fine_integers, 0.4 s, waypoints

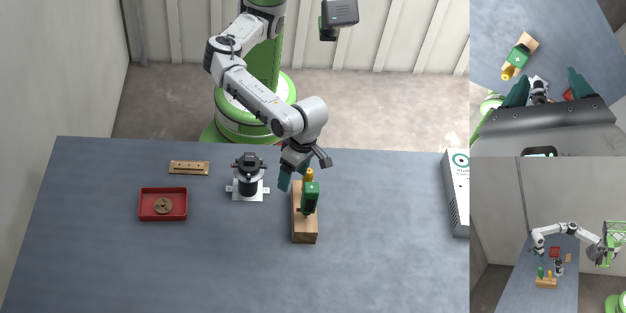R 929 83 1156, 12 -8 -99, 77 -62 15, 76. Base. Camera 1807 -57 2344, -62 -1 -78, -4 100 2
92933,8294,115638,27132,13058,1128,7568,0,0,0

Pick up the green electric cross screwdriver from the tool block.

91734,12533,115380,29850,6770,358,7568,5,18,4
